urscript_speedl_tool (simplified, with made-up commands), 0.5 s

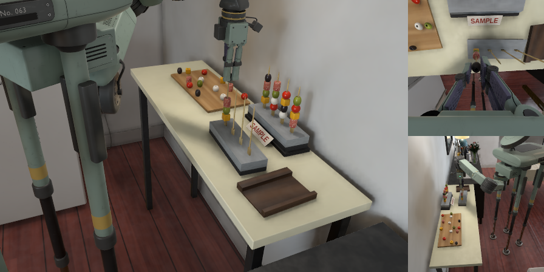R 85 387 972, 0 100 0, 34 0 -94, 18. Base. Camera 598, 2 53 85, 100 -4 0

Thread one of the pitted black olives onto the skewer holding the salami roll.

speedl(in_tool([0.000, 0.001, 0.014, 0.00, 0.00, 0.00]), a=5)
rq_move(199)
set_base([0.000, 0.000, 0.000])
